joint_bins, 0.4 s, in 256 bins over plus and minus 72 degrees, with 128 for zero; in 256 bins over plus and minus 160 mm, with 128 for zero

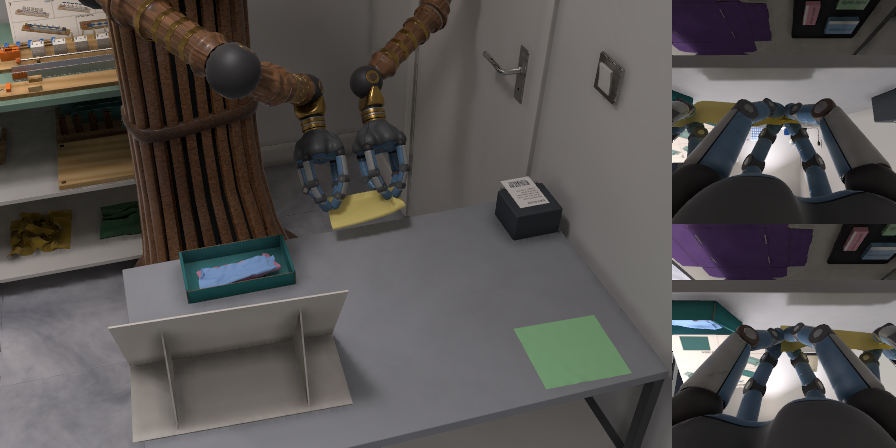R joints -12 86 -128 115 45 -100 109, 495 107 81, 70 -18 -69, 65 56 51, 4, tips 0 -11 178, 12 -1 178, -1 13 178, -13 2 178. L joints 82 75 -137 138 -5 -54 32, 533 252 81, 71 -19 -68, -29 81 -52, 7, tips 0 13 177, 12 1 177, 0 -14 177, -13 -1 178. Torso joints 346. Base. Camera 1887 -675 1296, -68 39 -62, 50 86 -1

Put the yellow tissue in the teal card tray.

142 136 128 144 129 133 128 0 128 128 128 128 128 128 128 128 128 128 128 128 112 126 140 134 146 108 127 0 128 127 127 128 128 127 128 128 127 130 129 127 127 128 128 128
